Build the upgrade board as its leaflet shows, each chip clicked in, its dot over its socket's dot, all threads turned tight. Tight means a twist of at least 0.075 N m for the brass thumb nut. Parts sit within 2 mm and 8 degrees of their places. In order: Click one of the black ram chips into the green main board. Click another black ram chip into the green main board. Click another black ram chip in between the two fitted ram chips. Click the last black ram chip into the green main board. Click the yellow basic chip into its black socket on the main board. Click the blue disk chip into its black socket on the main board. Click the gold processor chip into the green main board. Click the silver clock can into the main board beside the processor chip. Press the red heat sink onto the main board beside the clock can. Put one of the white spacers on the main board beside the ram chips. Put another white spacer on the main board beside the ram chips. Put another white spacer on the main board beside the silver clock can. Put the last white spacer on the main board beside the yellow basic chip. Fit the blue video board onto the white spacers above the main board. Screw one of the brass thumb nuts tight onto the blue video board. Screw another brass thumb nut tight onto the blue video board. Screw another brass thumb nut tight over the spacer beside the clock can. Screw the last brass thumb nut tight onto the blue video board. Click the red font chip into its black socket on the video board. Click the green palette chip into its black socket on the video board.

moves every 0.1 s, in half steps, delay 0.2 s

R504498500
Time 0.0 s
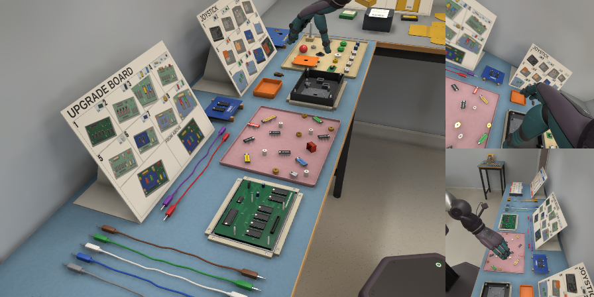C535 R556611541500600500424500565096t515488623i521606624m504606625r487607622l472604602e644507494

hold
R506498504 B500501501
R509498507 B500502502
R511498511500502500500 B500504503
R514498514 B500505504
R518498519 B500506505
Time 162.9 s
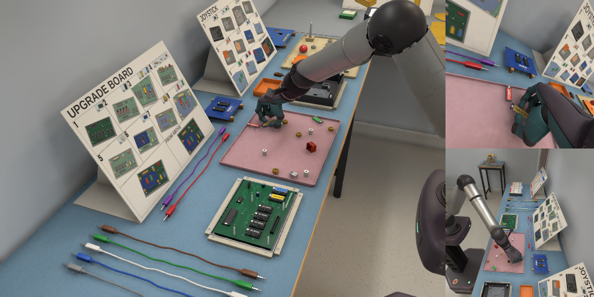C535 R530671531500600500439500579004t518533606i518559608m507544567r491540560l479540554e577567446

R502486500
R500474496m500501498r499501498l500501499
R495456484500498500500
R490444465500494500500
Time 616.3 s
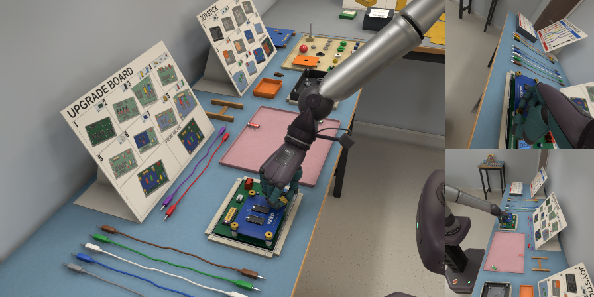C535 R529663436500600501452501412004t518533607i518559608m506543574r490540566l479539560e611560474

R502502500500394500500t499500499i500498499
R504502502500432498500t500504499i501496497m500500498r500500498l500500498
R504502502502464498500t500508497i501494495m500500497r500500497l501500497
Ri502493495m500500497
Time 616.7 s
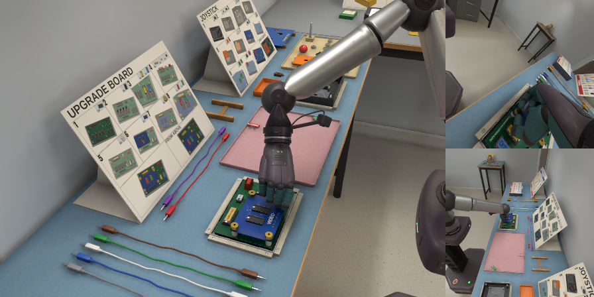C535 R529664435500600500503500400004t517532606i518558609m506543574r490540565l479539559e600571484

Rt501506498i502492496m500500497r500500497l501501497
Ri502491496m500500497r500500497
Rm500500497l500500498
R504502502500512500500m500500497r500500497l500500498
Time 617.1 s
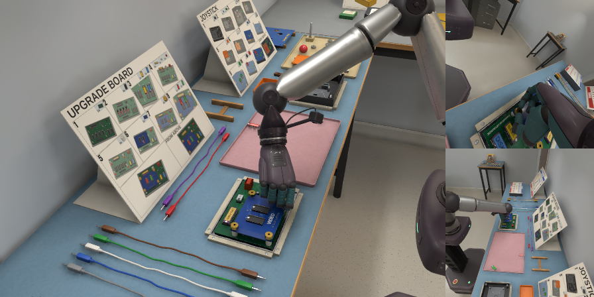C535 R529664435500600500510500400003t518533606i519559609m507544570r491540562l479540556e598572484

R504502502500536500500m500500497l500500498
R504502504500568500500
R504502504500602500500m500500497r499501498l500501498
R504502504500628500500
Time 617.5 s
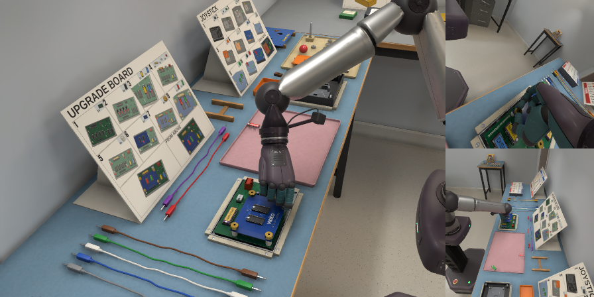C535 R528663436500600500495500400003t518533606i519559609m507544566r491540559l479540553e601570483

R504502504500642500500
R506502504500642500500m500501498r500501499l500501499
R506502504502630502500
R508504503502616500500
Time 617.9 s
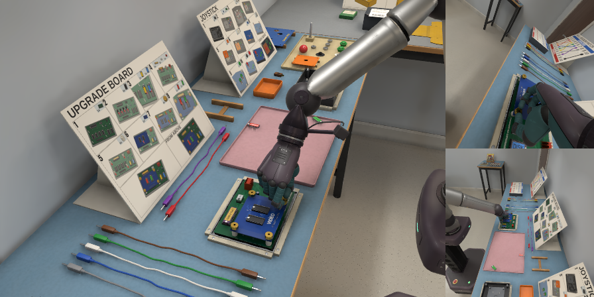C535 R529663436501600500431501428003t518533606i519559609m507544564r490541557l478541552e613558471

R508504503502596502500t501506497r500501499
R506502502500572502500
R506502502500550502500
R506502502500536502500
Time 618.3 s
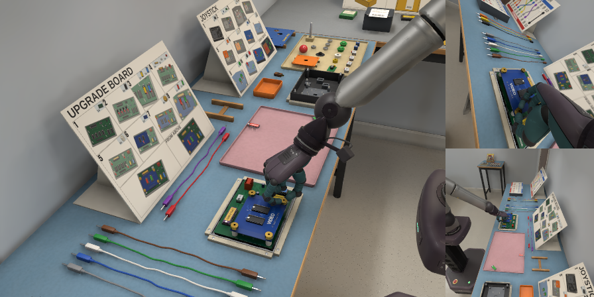C535 R529664437501600501403501476003t518533606i519559609m507545563r490542556l478542551e617549450

R506502502500532500500
R506502500500530500500
R506504500500530500500
R506502500500528502500e501498450
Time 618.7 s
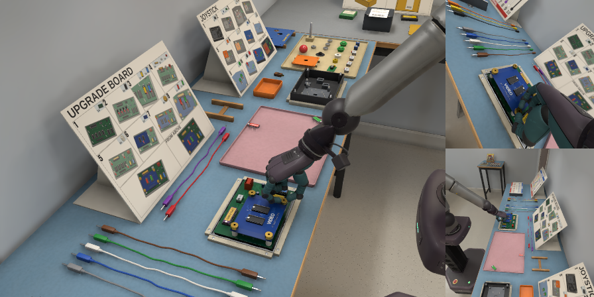C535 R529663437501600500400501496003t518533606i519559609m507545563r490542556l478542551e617548440

R506502500500528502500
R506502500500528500500
R506502500500528500500
R506504500500532500500e499502444
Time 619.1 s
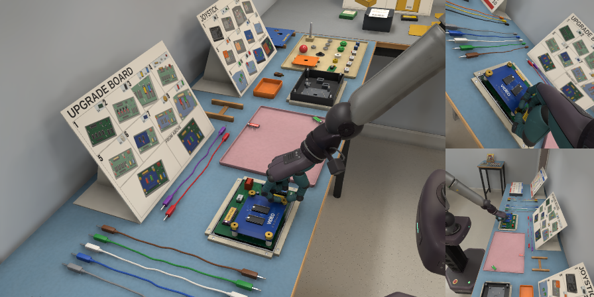C535 R529663437500600500400500509003t518533606i519559609m507545563r490542556l478542551e617548432

R506502500500534500500
R506502500500538502500
R504502500500538502500
R504502500500538502500e496508442
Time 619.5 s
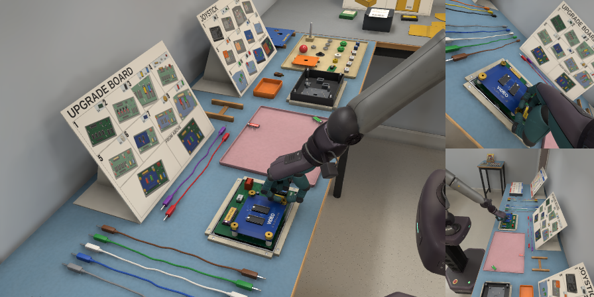C535 R529663437501600501404501529003t518534606i519559609m507545563r490542556l478542551e617548423

R504502500500538502500
R504502500500540502500
R504502500500542502500
R504502500498568500500
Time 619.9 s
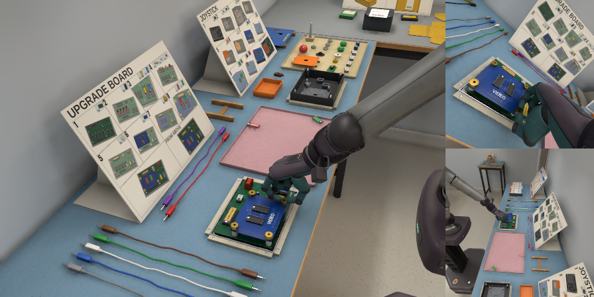C535 R529663436500600501412500548003t517534606i519559609m507545563r490542556l478542551e617549414

R506502500498600500500
R506502500500628502500
R504502498500640502500t502505498i500492496r500501500e441564387
R502502496500630502500t501502499i500497498
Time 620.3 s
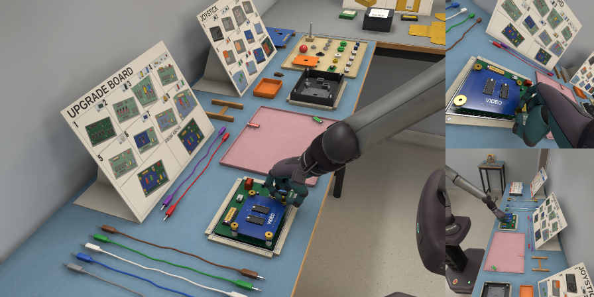C535 R530663437501600501449500586003t516533606i519558608m507545563r490542556l478542551e614554401

R502502494500610502500t501499500i500502500r500499500
R500504496500560502500t502497500i500504500r500499500
R500504498500506502500t502495500i500506501
R502500502498454500500t500495501
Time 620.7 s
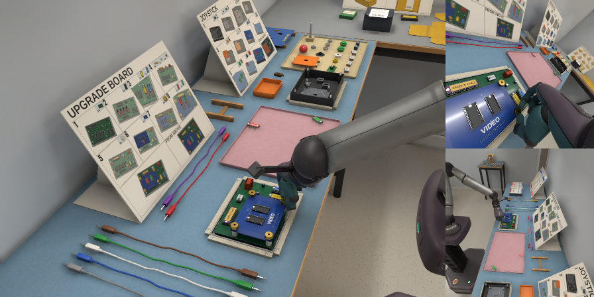C535 R530664436500600501499499600005t516533606i519560608m507545563r490542556l478542551e604563388

R502498504498420500500t500498500i500504500m500500501r500500501l500500501
R502498504498410500500t501500500m500499506r500500503l500499501
R502500502500418500500i499501499m500498507r500499504l501498505
R502500500500444500500m500498508r500499507l500499503
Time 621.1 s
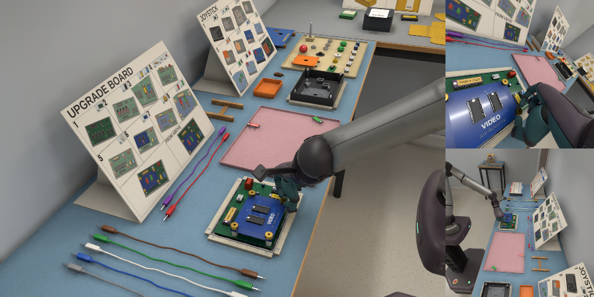C535 R530664436501600500467500594011t516528606i518565608m507544564r490542557l478541552e610558394

R502500498500470502500m500500506l500499503
Rr500500504l500500502
Rm500501503
Rr500500502l500500502
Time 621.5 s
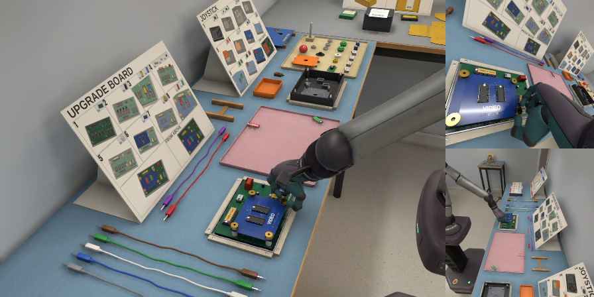C535 R530664436500600501444500583010t517529606i518565608m507543573r490541564l478540556e613555399

R502498502500500500500
Rl500500502
hold
Rt500505500i500495500l501499502
hold
Ri501495500
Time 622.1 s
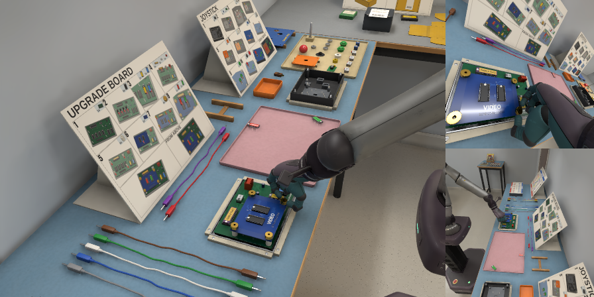C535 R530664436500600501444500583007t517531606i518563608m507543574r490540566l479539559e613555399

Ri501495500
Rt500497500i500499500
Rt501499499i500497498m500500499r500500499l500500499
Rt501503498i501495497m500500497r500500497l500500497
Rt501505497i501494496l501500497
Rm500500497r500500497
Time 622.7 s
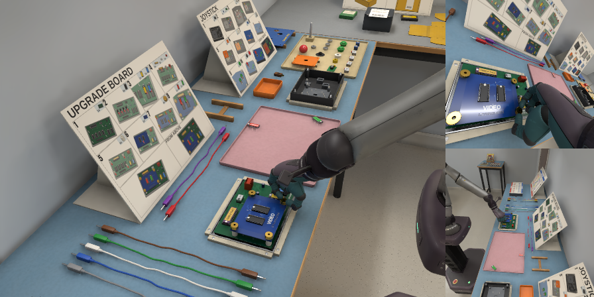C535 R530664436500600501444500583005t517532606i518560608m507543574r490540566l479539559e613555399

Rt500505498i501493497m500500497r500500497l501501497
Rm500500497
Rm500500497r500500497
Rm500500497r499500497l500500498
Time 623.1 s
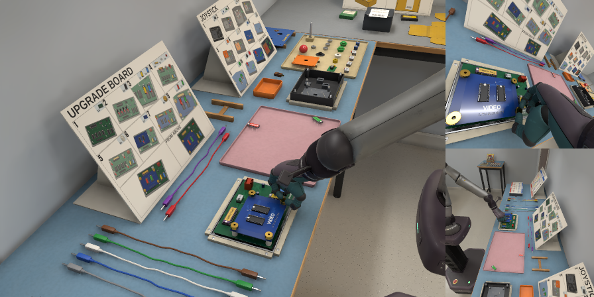C535 R530664436500600501444500583003t518534605i518559608m507544569r491540561l479540555e613555399

Rm500500497l500500498
Rm500500497r500501497l500500498
hold
Rm500501498r500501498l500501499
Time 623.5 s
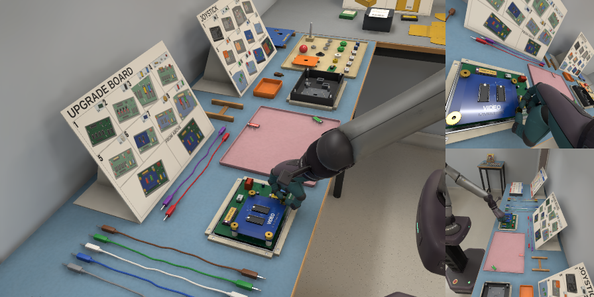C535 R530664436500600501444500583003t518534606i518559608m507544565r490541558l479540553e613555399

hold
hold
Rm500501499r500501499l500501499
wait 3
Rt501505498i501495498m500500501r500500501l500500501
Rt500499500i500503500m500500502r500499502
Rt500498500i501505500m500500503r500499503l500499502
Rt497498500i504504500l501499502
Rt492499500i507501500m500500503r500500502l501499502
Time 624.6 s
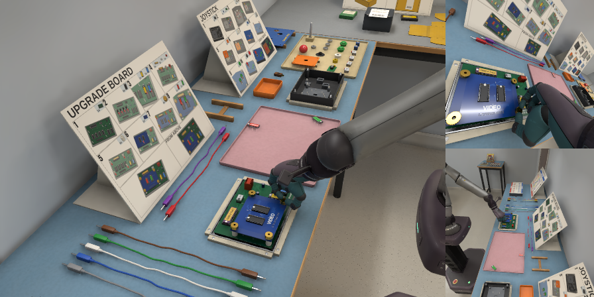C535 R530664436500600500444500583004t518534605i518561608m507545564r490541557l478541552e613555399

Rt490501500i509497500r500500502
Rt492503500i507496500l500500502
Rt497504499i502494499m500500501
Rt503508499i497492498r500500501
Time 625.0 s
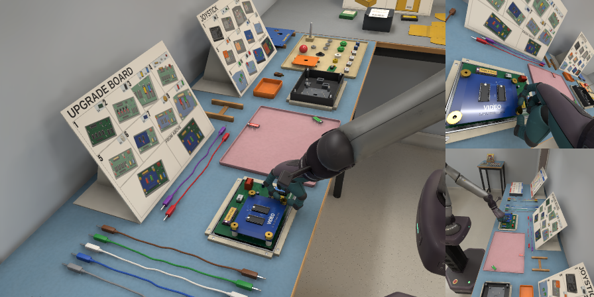C535 R530664436500600501444500583005t508533605i528561608m507545568r490541560l479540554e613555399

Rt506510497i494490496m500500501
Rt507507498r500500501
R502500502m500500501
Rt507505497i496493496
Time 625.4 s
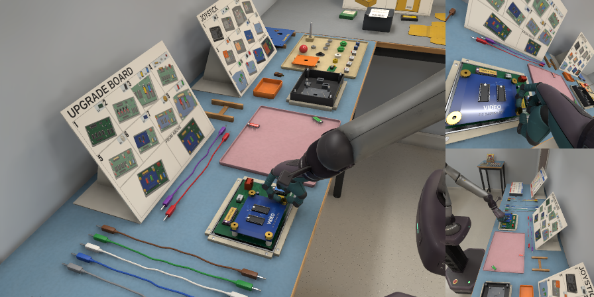C535 R530664436500600501444500583000t508538605i526558608m507545569r491541561l478540555e614555399

Rt508505497
Rt509506497i496493496
Rt510506496i496493495l501500501
Rt510507496m500500501r500500501
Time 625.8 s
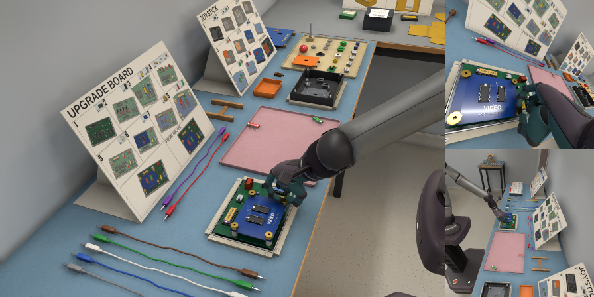C535 R530664436500600501444500583000t509537605i524558609m507545569r491541562l478540555e613555399

Rt510507496i497492495
hold
Rt505499500i498500500
Rt504498499i499504500
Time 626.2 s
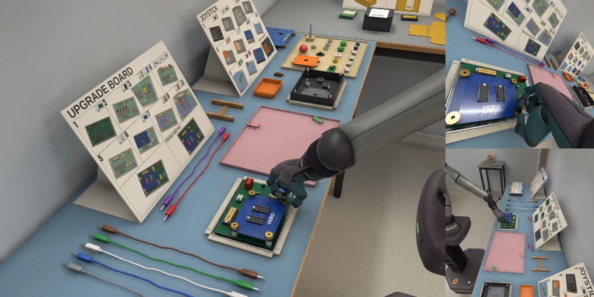C535 R530664437500600501444500583002t515535606i518559608m507545570r491541563l479540556e614555399

Rt504497500i499505500
Rt500497500i501504500
Rt495499500i506501500
Rt490501500i509498500
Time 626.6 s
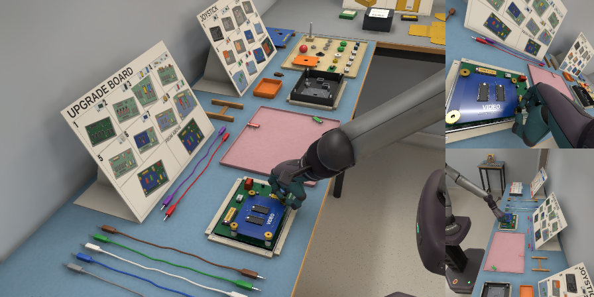C535 R530664436500600501444500583006t518533605i518563608m507545570r491541563l479540556e613555399

Rt490502500i510496500
Rt494503500i505495499
Rt500506499i499493498
Rt505510498i495491497
